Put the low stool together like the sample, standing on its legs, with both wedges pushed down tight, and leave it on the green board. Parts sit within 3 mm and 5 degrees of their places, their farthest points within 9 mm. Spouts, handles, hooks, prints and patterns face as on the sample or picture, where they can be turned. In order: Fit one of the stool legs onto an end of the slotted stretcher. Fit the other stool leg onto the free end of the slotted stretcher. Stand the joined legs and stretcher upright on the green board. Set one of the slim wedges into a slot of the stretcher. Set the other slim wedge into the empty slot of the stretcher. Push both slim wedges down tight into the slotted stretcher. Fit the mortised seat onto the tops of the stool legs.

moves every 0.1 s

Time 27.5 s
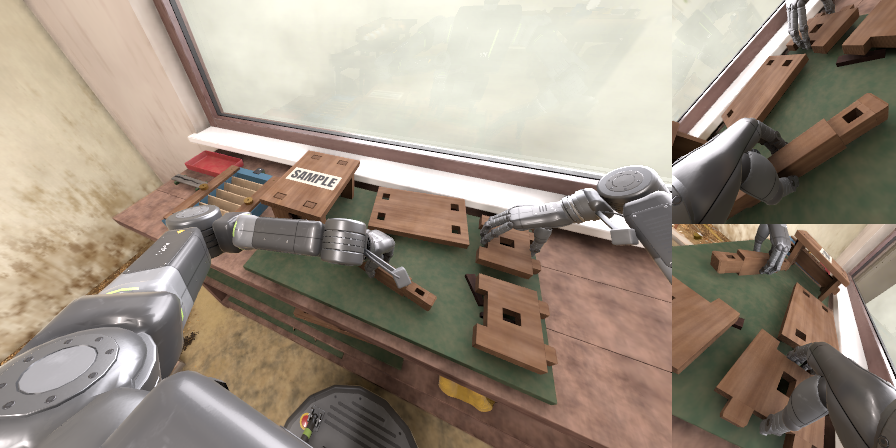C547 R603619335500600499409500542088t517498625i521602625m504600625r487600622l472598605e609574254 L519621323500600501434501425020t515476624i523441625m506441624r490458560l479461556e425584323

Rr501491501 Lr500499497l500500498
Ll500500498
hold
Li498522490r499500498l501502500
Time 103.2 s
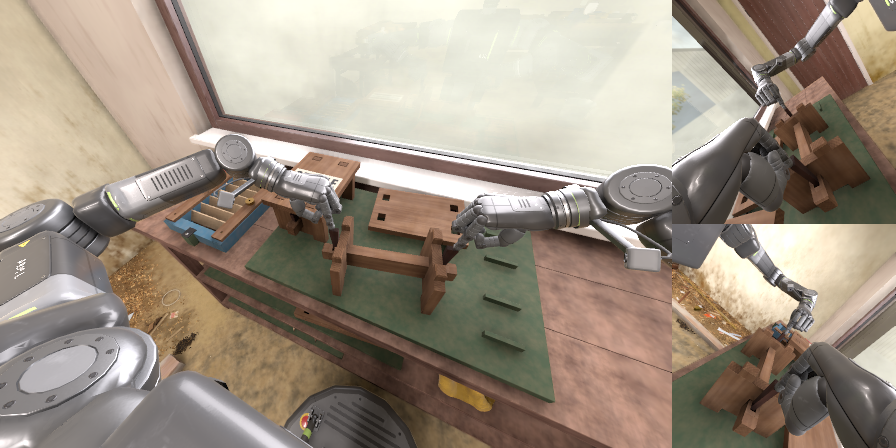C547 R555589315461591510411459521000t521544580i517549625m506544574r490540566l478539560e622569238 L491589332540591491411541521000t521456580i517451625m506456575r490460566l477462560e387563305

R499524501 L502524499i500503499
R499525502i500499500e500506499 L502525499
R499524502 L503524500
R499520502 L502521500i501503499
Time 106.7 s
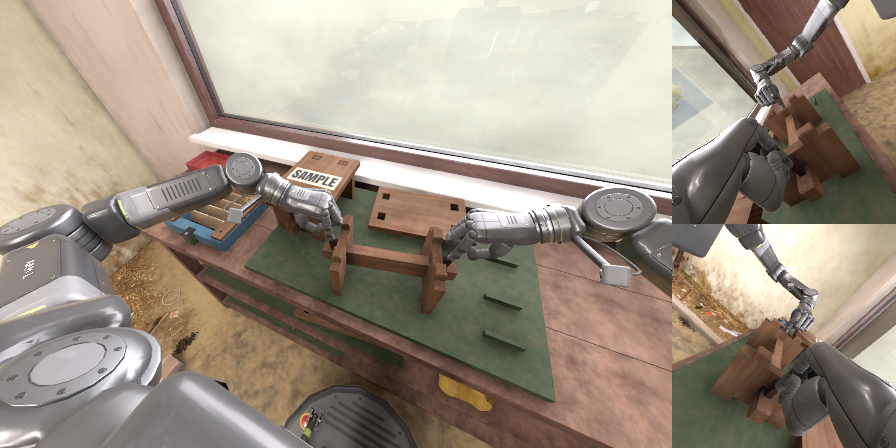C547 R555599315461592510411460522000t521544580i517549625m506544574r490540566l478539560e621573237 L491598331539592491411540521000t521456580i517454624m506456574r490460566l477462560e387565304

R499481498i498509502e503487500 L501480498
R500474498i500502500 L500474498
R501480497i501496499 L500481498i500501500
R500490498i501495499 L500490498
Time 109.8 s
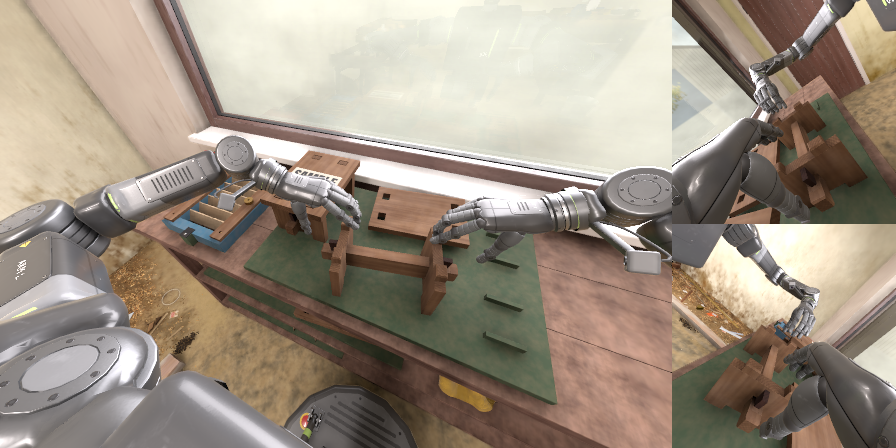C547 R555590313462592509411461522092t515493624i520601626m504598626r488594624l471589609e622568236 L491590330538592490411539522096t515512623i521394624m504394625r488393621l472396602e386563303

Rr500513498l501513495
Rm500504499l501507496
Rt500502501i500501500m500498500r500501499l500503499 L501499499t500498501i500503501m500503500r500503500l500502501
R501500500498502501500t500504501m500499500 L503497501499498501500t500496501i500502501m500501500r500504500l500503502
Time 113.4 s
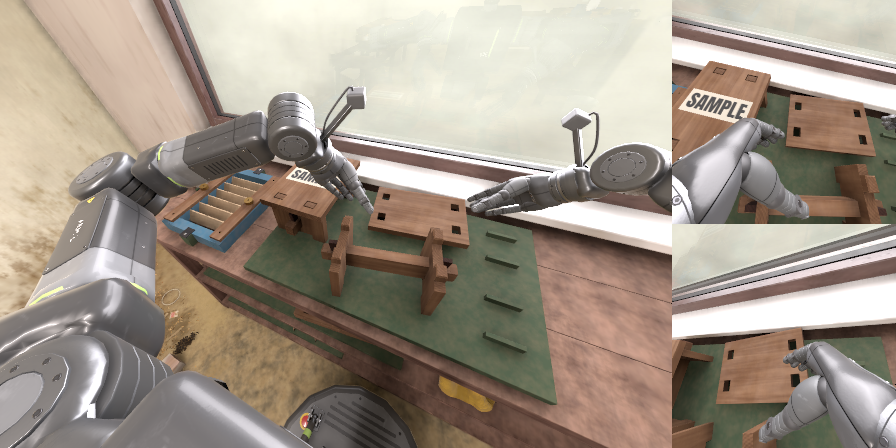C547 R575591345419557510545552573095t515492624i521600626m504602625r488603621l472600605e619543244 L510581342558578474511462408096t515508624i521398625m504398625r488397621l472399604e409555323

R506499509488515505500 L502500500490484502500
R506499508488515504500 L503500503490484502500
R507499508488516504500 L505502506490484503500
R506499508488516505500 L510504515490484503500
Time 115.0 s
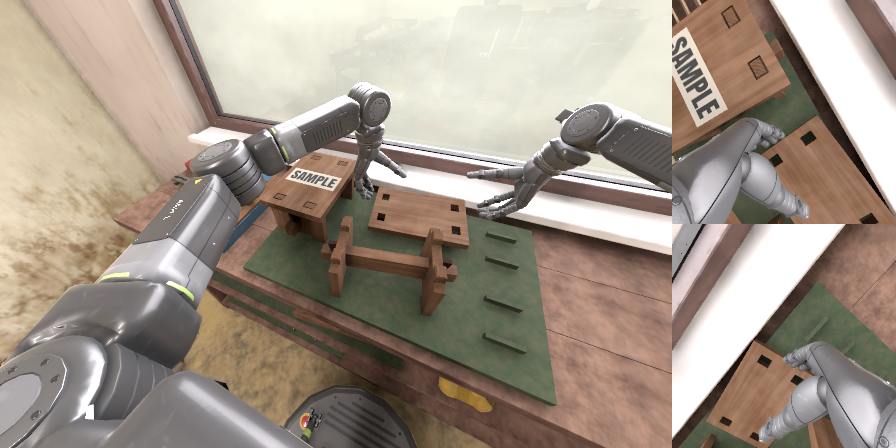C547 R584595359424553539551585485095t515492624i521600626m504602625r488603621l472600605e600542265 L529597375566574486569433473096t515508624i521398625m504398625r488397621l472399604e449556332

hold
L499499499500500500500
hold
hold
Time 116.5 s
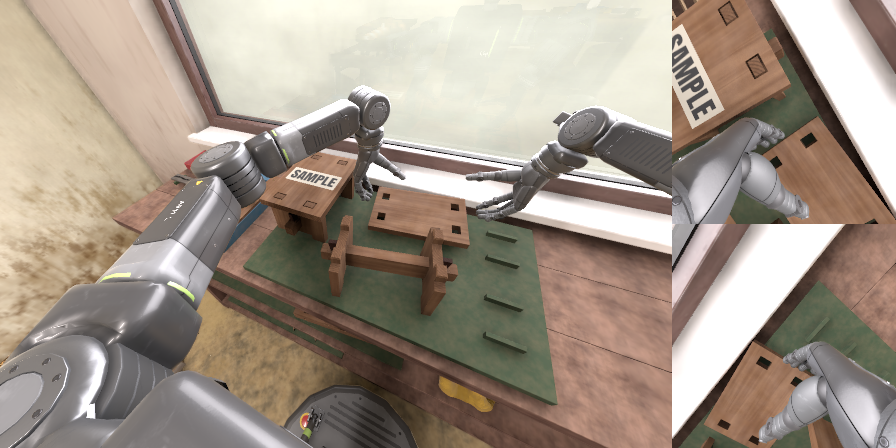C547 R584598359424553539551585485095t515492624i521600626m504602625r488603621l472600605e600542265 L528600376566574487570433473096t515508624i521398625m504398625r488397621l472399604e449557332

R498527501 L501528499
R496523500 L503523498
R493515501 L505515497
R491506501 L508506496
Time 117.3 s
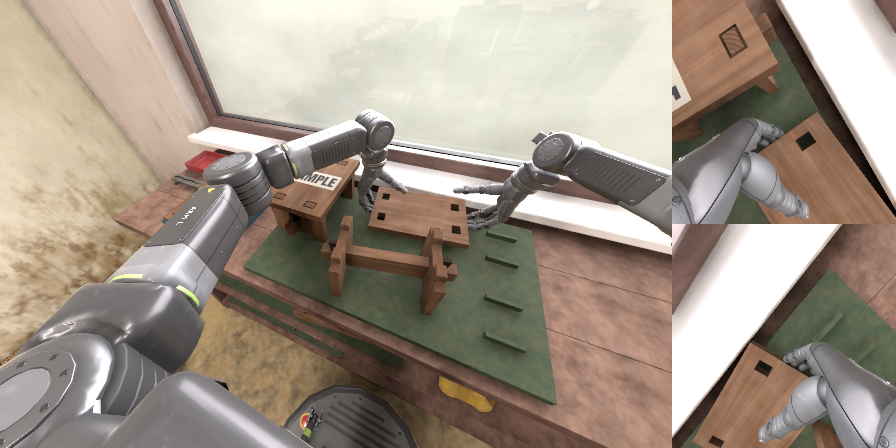C547 R581608361425554539553584485096t515492624i521602625m504605624r488604621l472600604e598547267 L532611375565575488571434473096t515508624i521394624m504394624r488396621l472399604e452562332

R491500501m500496501 Lm500505502r500502501
R492500501m500495501r500498501 Li500507502m500507502r500503501
Rm500494501
Li500508502m500508502r500504501
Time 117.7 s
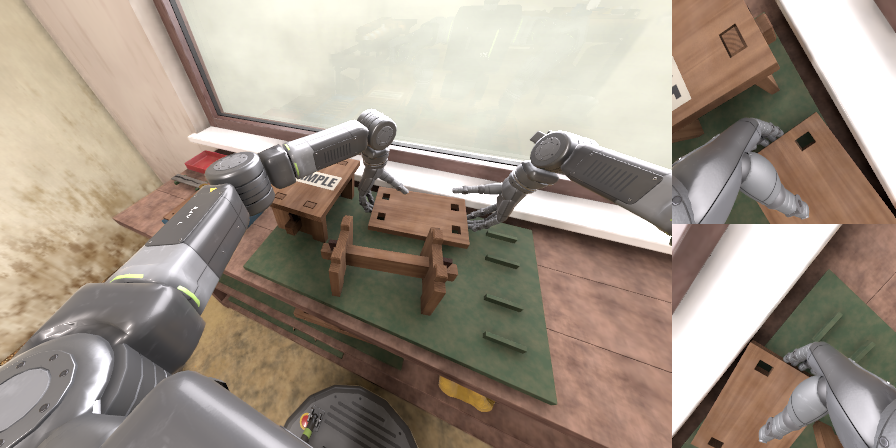C547 R581608361426555539554583484096t515492624i521603625m504605624r488604621l472600604e598547268 L532611375564576488571435473096t515508624i521394624m504394625r487396621l472399604e453561332

Rm500493502r499497501 L507499496i500508503m500509502
R491497501i500499500m499492502 L508497496i500509503r500504501
R490493501 L509493495m500509502
R489484499m499491502 L507483493i500510503m500510502
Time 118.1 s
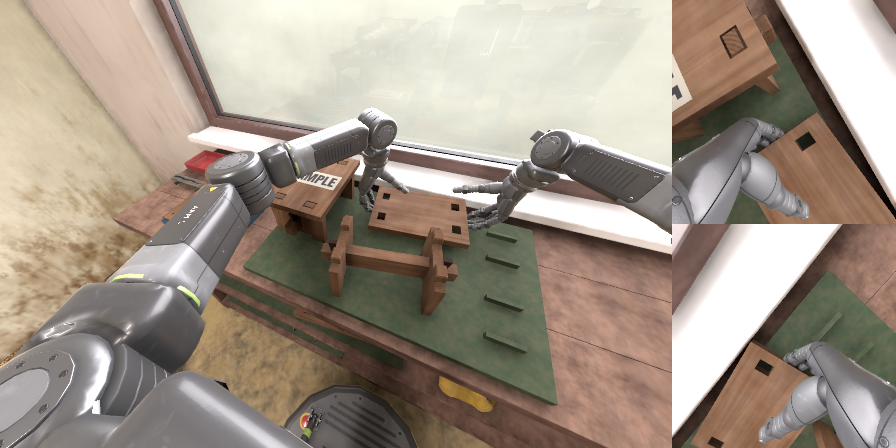C547 R581607361426556538554583484096t515492624i521603625m504607625r487605621l472600604e597546267 L532610375564576488572435473096t515508624i521395624m504394625r487396621l472399604e453561331

R488472497m500489502r500496501 L505472491m500511502
R485461494i500499500m500488502r500495501e502479495 L503461488i500511503m500512501r500505501
R484456492i500499499m500487502r500494501e502477494 L502456486
R483454492i500500499m500486502e501476493 L501453486i500511503m501513501
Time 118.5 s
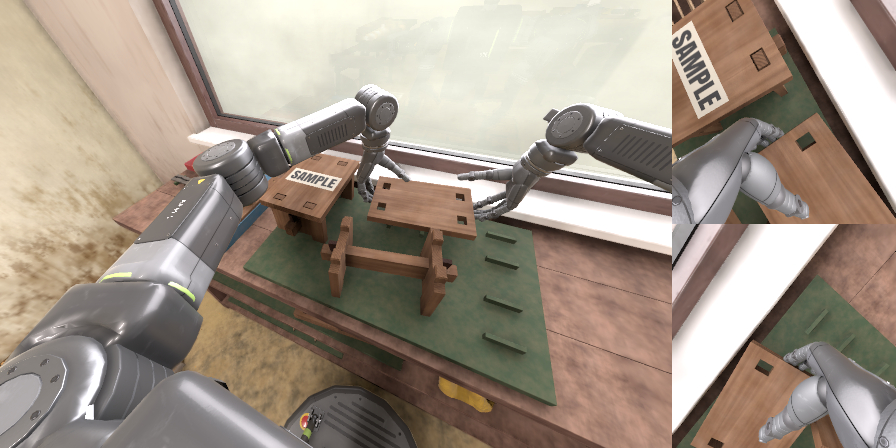C547 R579593358427556539554582484096t515492624i521603625m504607625r487605621l472600604e600538264 L530596372564576488572435473096t515508624i521396625m504395625r487397622l472399604e450556332

R484455492501499504500i500501499m500485502r500494501 L501455485i500512503r500505501
R484456492i500502498r500493501 L501456485m500513501
R482459490i500502498m499484501 L500458483499500497500i500513503e496482499
R477467484501498504500i500503498m499483501 L496467477m500513502e489486499
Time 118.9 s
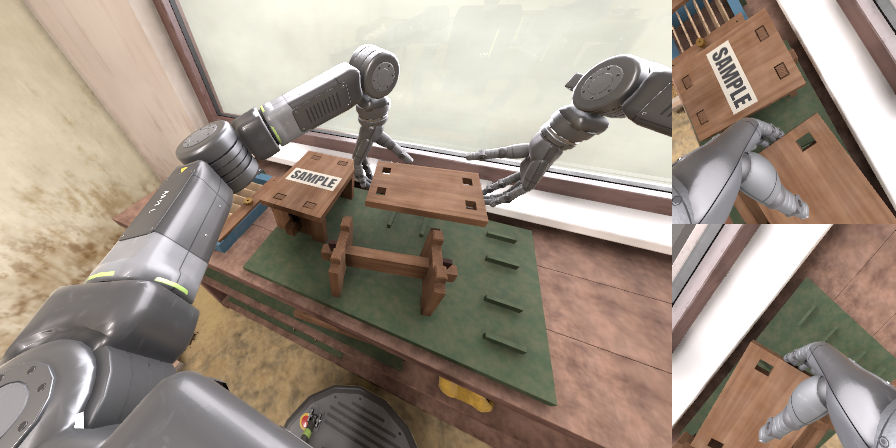C547 R576578354426556538554582484096t515492624i521604625m504606625r488604621l472600604e601529260 L527580368564576489572436474096t515508624i521396625m504396625r487397622l472399604e448548332

R473477477i500503498m499482501r500493502 L491477470499500497500m500514502
R468487471501498504500i500504497m500482501r500493502 L486488463499500497500i500513503
R466492468i500504497m500481501e513487479 L484493459
R465496466501498504500i500503498m500480502r500492502e512488478 L482497457499500496500i500513503m500514501
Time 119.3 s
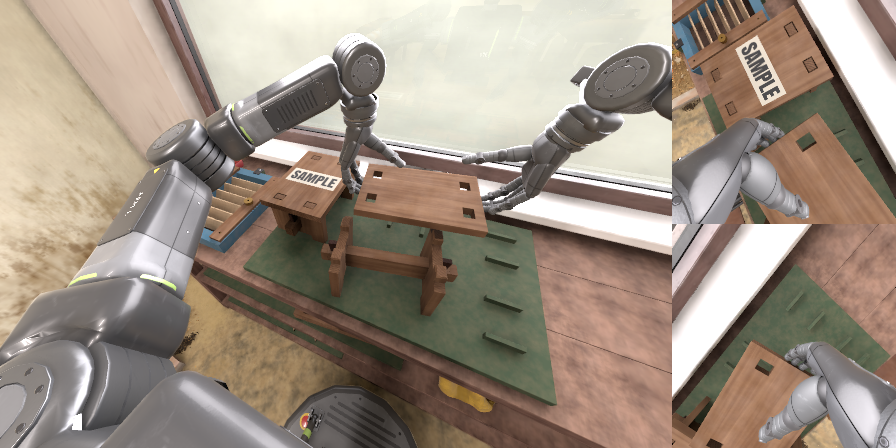C547 R569574344426556537555582485096t515492624i521606623m504607624r488605621l472600604e606522252 L519576357564576489572436475096t515508624i521397625m504396625r487398622l472399604e437547331

R465496466i500498501m500478502r500491502e511490480 L482497457499499496500m500515501e470499495
R465497466501498504500i500495503e510493482 L482498458i500514503e469492493
R465496466m499477502r500490502e508493483 L482498458499500497500e473494492
R465498467501498505500m499476502e507494485 L483499459499499497500m500515501e476500493
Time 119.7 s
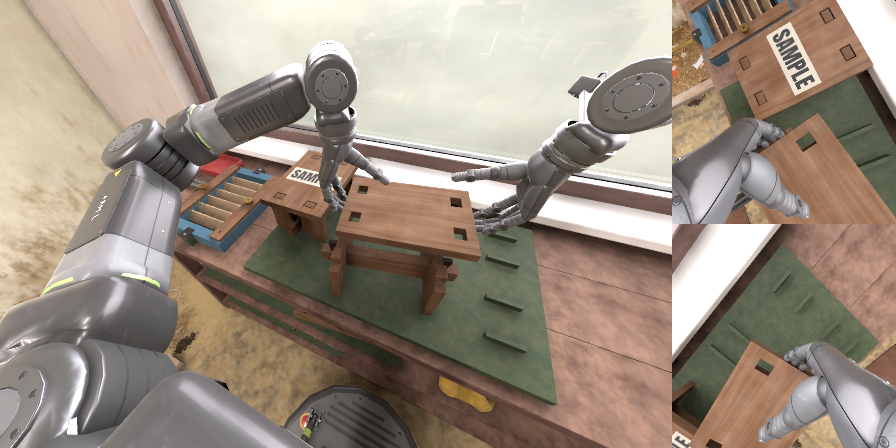C547 R558574328425557535556582486096t515492624i521605625m504606624r488604621l472600604e610517243 L508576340564576491573436476096t515508624i521397625m504396625r488398622l472399604e424545328

R467499468i500497501m499475501r500490502e506494486 L484499461m500516501e478503493
R471503473i500496501m500474501r500490502 L488503466i499515503e481503493
R475505480502499505500r500490502 L493507473498500496500
R480506487m500474501r500490502 L499507481
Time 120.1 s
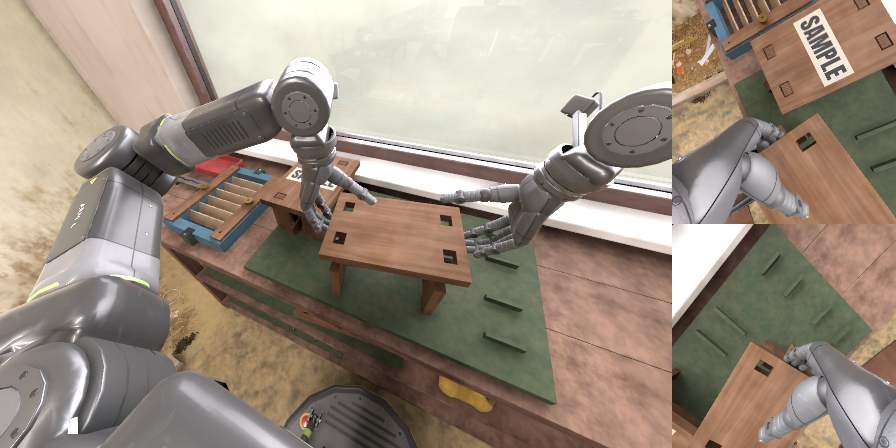C547 R551576319425557533556582487096t515492624i521603625m504605624r488603621l472600604e612515239 L501578330564576492573436477096t515508624i521397625m504396625r487398622l472399604e416546325

R485503494i500497501m499473501 L503505488m500517501r500503500
R488500498501500505500i500496501 Li500516503
R489498500m500473500
Rm500473500 Lr500503501
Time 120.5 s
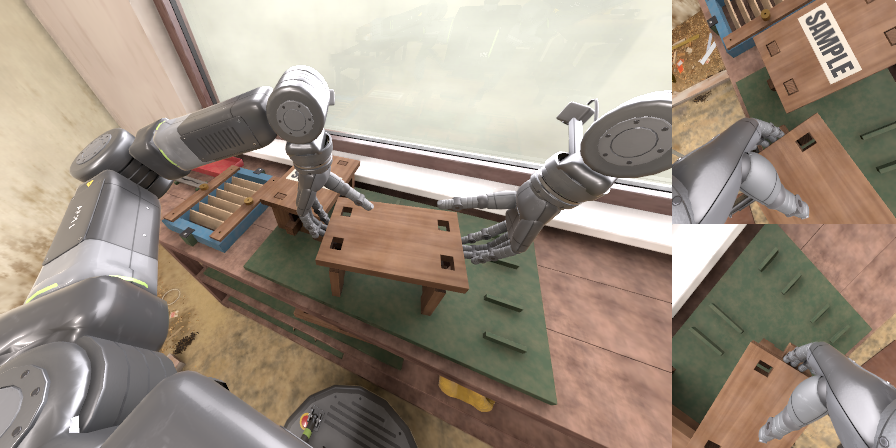C547 R550578317424557532556582487096t515492624i521602625m504604625r488602622l472600604e612515238 L499579328564576492574436478096t515508624i521397625m504396625r488398621l472399604e414547325

Rm500472500 Li499517504m500518502
hold
R489498501 L508500495
R489499501r500493501 L508502495m500519501
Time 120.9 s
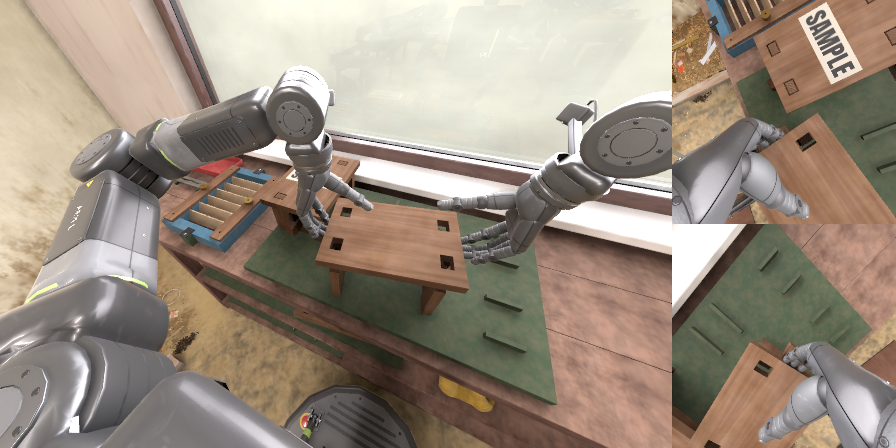C547 R550578317424557532556582487096t515492624i521602625m504604625r488601622l472600604e612515238 L499580328564576492574436478096t515508624i521397625m504396625r487397622l472399604e414547325

R488501502502500505500m500472500 L508504495500500495500i500518504m500519501
R488502502 L508505495
R489503502i499498501r499494501 L508505496m500519501
R489504501m499471501 L509505496m500520501
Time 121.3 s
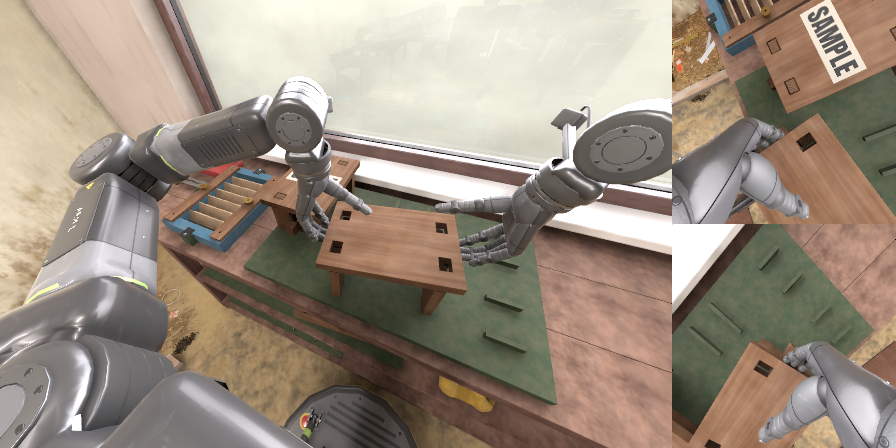C547 R550580317425557532557582487096t515491624i521602625m504604625r487601622l472600604e612516239 L499582328564576492573436478096t515508624i521398625m504397625r488398622l472399604e413548324

R489505501i499497501 L510505496i499518503
R489505501m500470500r500495501 L510506495
R489506501502500505500 L510507495
R488507501 L509508496r500502501
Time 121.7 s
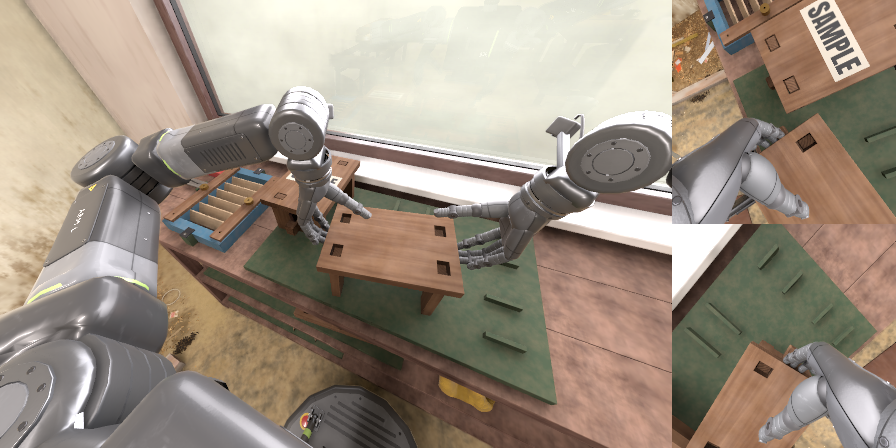C547 R550583317425558532557581488095t515491624i520601626m504603625r487601622l472600604e612517240 L499585328564576493574436478096t515508624i521398625m504398625r488399622l472399604e413549324

R488507501i500498500r500496501 L510508496
R489505501r500497501 L510506496r500501500
R489503501i501499500m500471500 L510504495
Rr500498500
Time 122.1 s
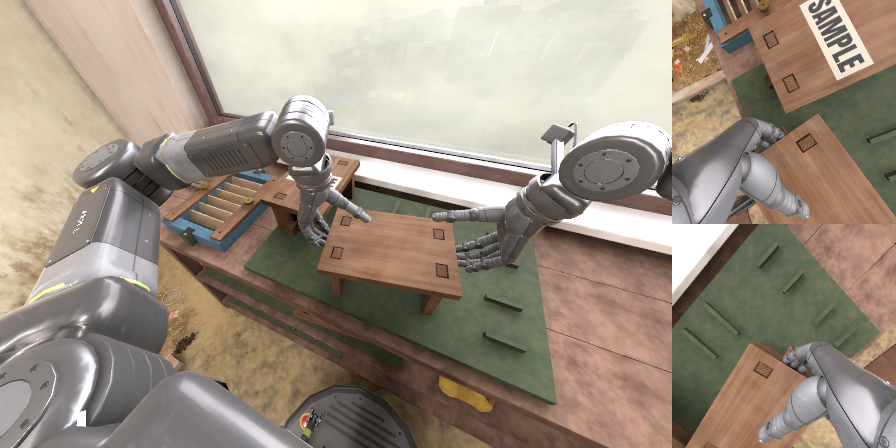C547 R550585317425558532557581488095t515491624i521601625m504602625r487600622l472600604e612518240 L499587328564577493574436478095t515509624i521398625m504398625r488399622l472399604e412551324

Lr500500501
Rr500499500 Lr500499500
Ri500498501
Lm500518501
R490499501i500497501r500500501 L508500496i499516503
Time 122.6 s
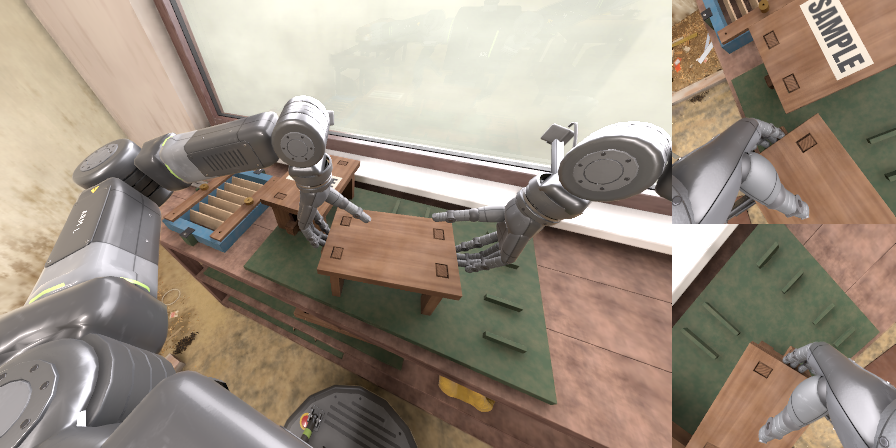C547 R550585317425558532557581488095t515491624i521600626m504602625r487601622l472600604e612518240 L499587328564577493574436478095t515509624i521398625m504398625r488398622l472399604e412551324

R492499501 L507500497
R495498500r500501500 L503499498
R499496499i500499500 L499498498m499516501
R502491498 L496494499
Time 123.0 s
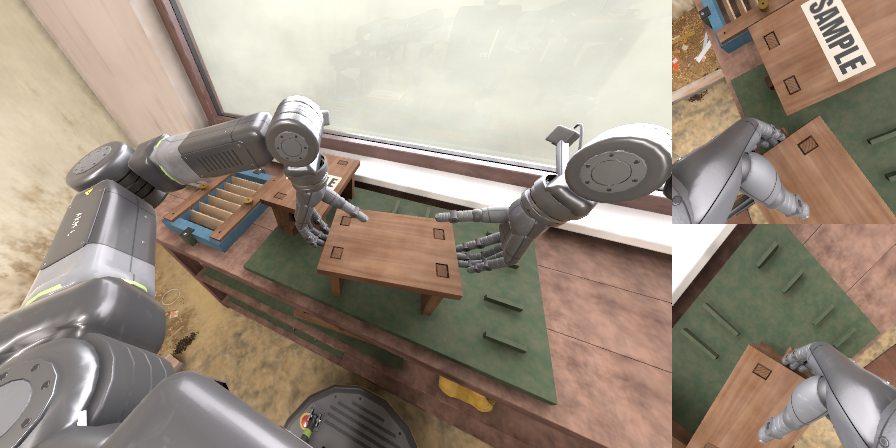C547 R551585316424556532556582488091t515491624i521598626m504597626r487602622l472600604e613519239 L497587328565575492573435478090t515509624i521403627m504404626r488398622l472399604e410551323

R504485497i500502499m500476499r500501499 L495487499i500511502m500512500
R505474497i500504499m500480499e503494489 L494476499i500508502m500509500e494489496
R506465498m500487499e501490488 L493466500i500504501m500505500
R513458498m500515501e501490487 L490458504i500497500m500496500
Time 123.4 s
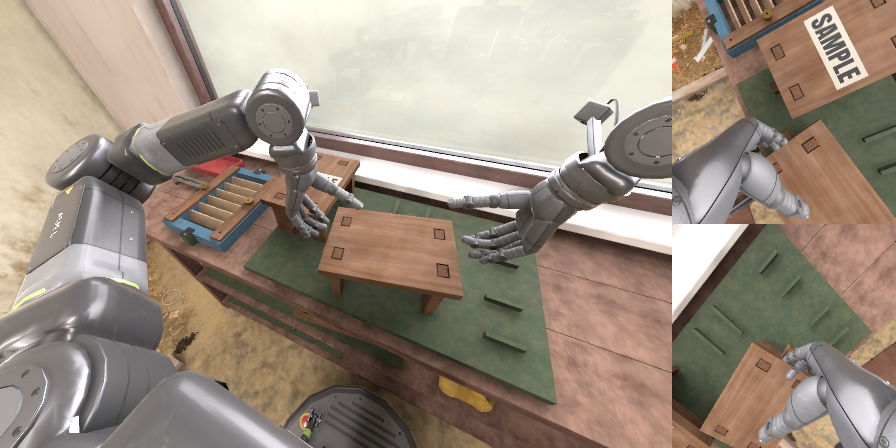C547 R554574316423554533554584489083t515491624i521602625m504577626r487602621l472600604e615517235 L495577329567574492571433478082t515509624i521411628m503412626r488398622l472399604e408548322

R518454500m500520501e502492486 L488453507i500489497m501488499e494476493
R523454501m500521499e501492487 L484453510i500489497m501487499e490469489
R525457501e500492490 L482456511e489468485
R521466500 L484465509i501493498e491475488
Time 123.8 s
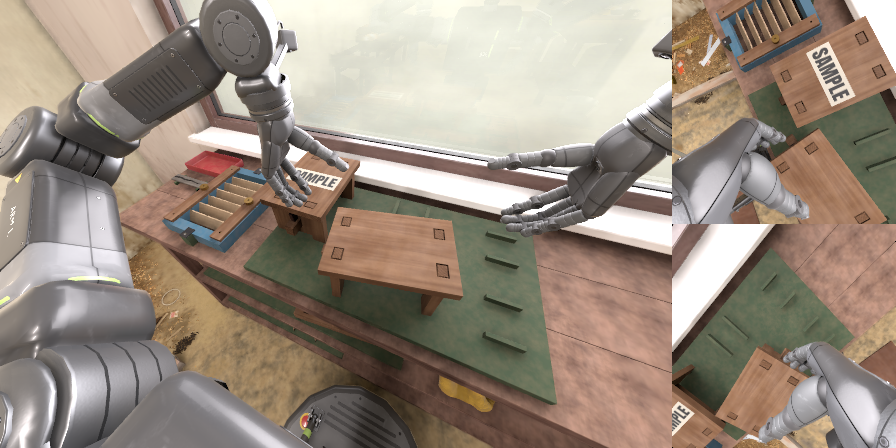C547 R563556317422553533553584489095t515491624i521602625m504601626r487602621l472600604e615513230 L488559333567574492571433478093t515509624i520403627m504399625r488398622l472399604e404536318

R514477500 L489476506e495484492
R507490500m500501500 L495489503e497491495
R502496500
hold
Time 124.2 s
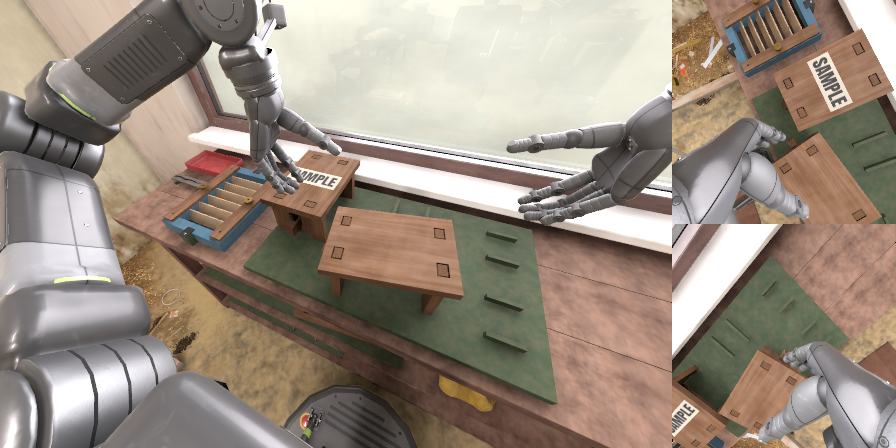C547 R565552317422553533553584489096t515491624i521602625m504602625r487602621l472600604e615512229 L486555334567574491571433478094t515509624i521402627m504398625r488398622l472399604e402531315

hold
hold
hold
hold
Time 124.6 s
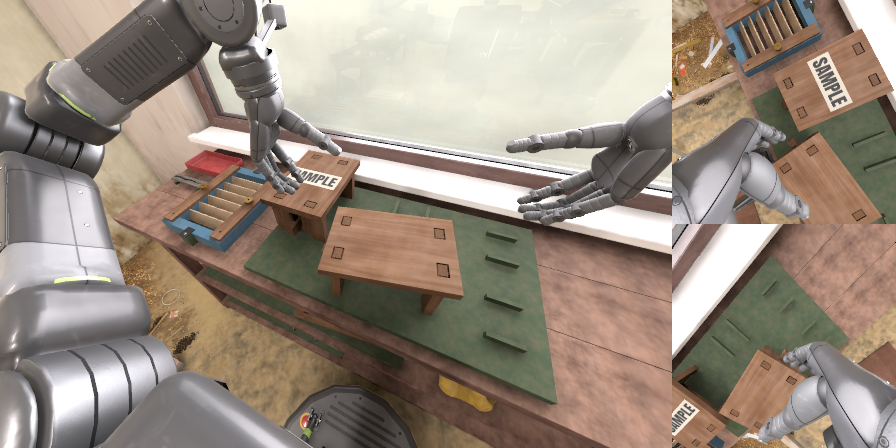C547 R565552317422553533553584489096t515492624i521602625m504602625r487602621l472600604e615512229 L486555334567574491571433478094t515509624i521402627m504398625r488398622l472399604e403531315

hold
hold
hold
hold
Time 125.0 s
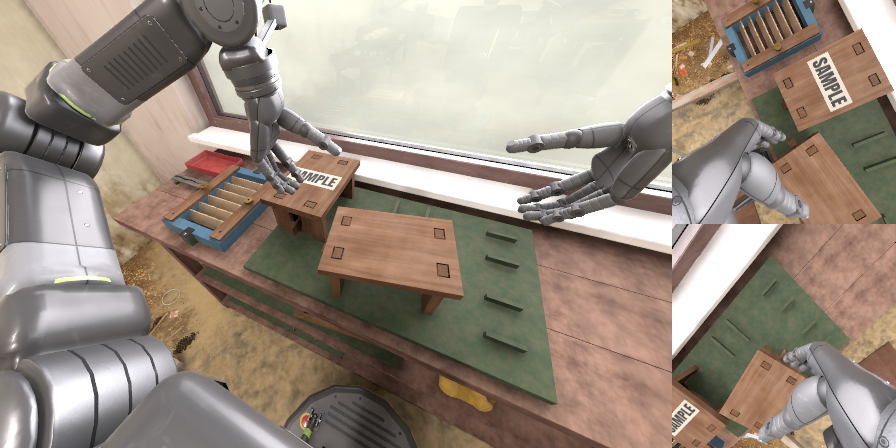C547 R565552317422553533553584489096t515492624i521602625m504602625r487602621l472600604e615512229 L486555334567574491571433478094t515509624i521402627m504398625r488398622l472399604e403531315

hold
hold
hold
hold
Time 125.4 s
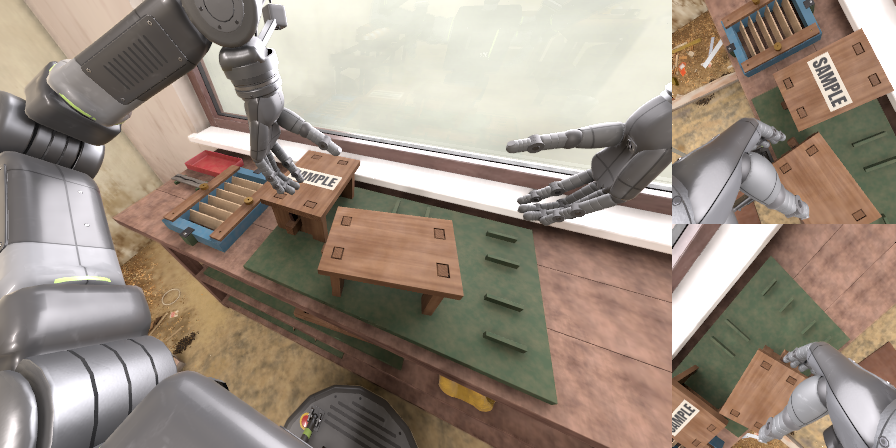C547 R565552317422553533553584489096t515492624i521602625m504602625r487602621l472600604e615512229 L486555334567574491571433478094t515509624i521402627m504398625r488398622l472399604e403531315

done
